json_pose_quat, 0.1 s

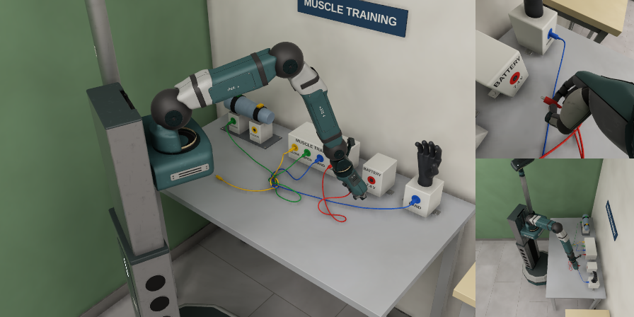R 621 -87 61, 17 53 -83, 34 -82 -45, 0, tips 18 35 106, 19 56 108, 7 45 63. Base. Camera -283 -1299 1228, 31 77 -56, 91 -41 -6
{"arm": {"position": [0.621, -0.087, 0.061], "rotation": [0.258, -0.946, -0.146, -0.130], "gripper": 0.000, "thumb": [0.018, 0.035, 0.106], "index": [0.019, 0.056, 0.108], "middle": [0.007, 0.045, 0.063]}, "base": [0.000, 0.000, 0.000]}

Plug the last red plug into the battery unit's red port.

{"arm": {"position": [0.651, -0.085, 0.052], "rotation": [0.263, -0.946, -0.137, -0.132], "thumb": [0.019, 0.047, 0.100], "index": [0.021, 0.045, 0.101]}}
